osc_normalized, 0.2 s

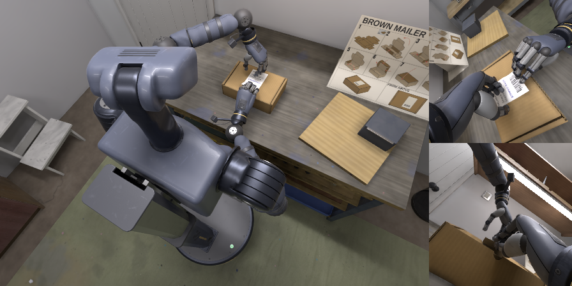R 516 14 899, 92 13 -37, 37 6 93, 0, tips 15 39 124, 21 49 125, 4 50 125, -13 47 121, -27 49 109. L 589 33 915, -7 21 -97, 5 98 21, 33, tips 15 -23 125, 21 -71 126, 4 -71 126, -13 -71 122, -27 -73 109. Base. Camera -80 -258 1722, 32 29 -90, 49 -86 -11

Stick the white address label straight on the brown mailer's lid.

[0.000, 0.000, 0.000, 0.000, 0.000, 0.000, 1.00, 0.000, 0.000, 0.000, 0.000, 0.000, 0.000, 0.000, 0.000, 0.000, 0.000, 0.000, 0.000, 0.000, 0.000, 0.000, 0.001, -0.008, -0.071, 0.000, 0.000, 0.000, 0.32, 0.000, 0.000, 0.000, 0.000, 0.000, 0.000, 0.000, 0.000, 0.000, 0.000, 0.000, 0.000, 0.000, 0.000, 0.000, 0.000, 0.000, 0.000]
